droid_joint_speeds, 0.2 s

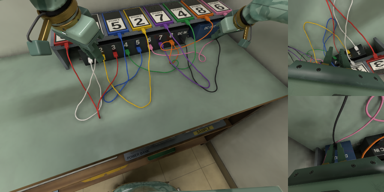R joints 108 49 -104 73 104 -54 24, 721 -347 870, 54 15 -83, -27 96 0, 10. L joints 114 40 -85 116 124 -104 74, 502 118 967, 21 -15 -97, 57 82 0, 21. Torso joints 205. Base. Head -3 57. Camera 197 -4 1223, 54 -3 -84, -5 -100 0

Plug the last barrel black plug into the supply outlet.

[-0.05, -0.08, 0.02, -0.11, -0.01, 0.05, -0.04, 1.00, 0.00, 0.00, 0.00, 0.00, 0.00, 0.00, 0.00, 0.81, 0.000, 0.000, 0.000, 0.00, 0.00, 0.00]
